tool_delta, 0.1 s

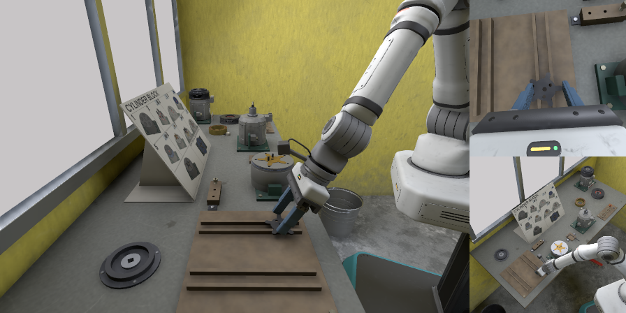R 99 345 441, -49 87 1, 2 0 100, 57. Base. Camera 369, 0 40 92, 100 1 0

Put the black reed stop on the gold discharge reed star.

R504500492500500500495 B500500500
